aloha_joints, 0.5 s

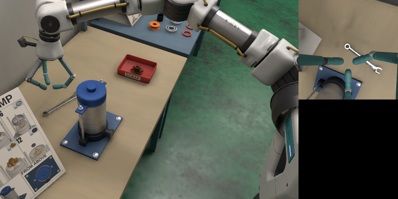R joints 113 20 -120 61 123 -69 137, 776 -138 881, 5 19 -98, -26 -95 -19, 22, tips 0 -18 168, 15 9 168, -15 9 168. Torso joints 262. Base. Camera 328 430 1573, 12 -69 -71, -95 -29 12
[1.975, 0.343, -2.091, 1.058, 2.152, -1.212, 2.395, 0.13, 0.000, -0.018, 0.168, 0.015, 0.009, 0.168, -0.015, 0.009, 0.168, 0.262, 0.000, 0.000, 0.000]

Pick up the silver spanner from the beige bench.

[1.904, 0.340, -2.126, 1.060, 2.131, -1.107, 2.477, 0.13, 0.000, -0.018, 0.168, 0.015, 0.009, 0.168, -0.015, 0.009, 0.168, 0.265, 0.000, 0.000, 0.000]
